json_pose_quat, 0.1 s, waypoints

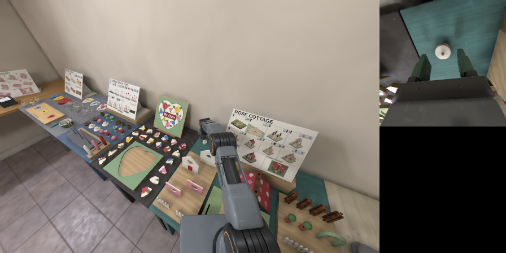R 705 14 36, 18 -11 -98, -54 -84 -1, 58. Base. Camera 24 163 766, 75 -3 -66, -4 -100 0
{"arm": {"position": [0.705, 0.014, 0.036], "rotation": [0.027, 0.955, -0.278, 0.101], "gripper": 0.058}, "base": [0.000, 0.000, 0.000]}

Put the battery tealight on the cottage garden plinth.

{"arm": {"position": [0.709, 0.012, 0.010], "rotation": [0.027, 0.954, -0.282, 0.102], "gripper": 0.030}}
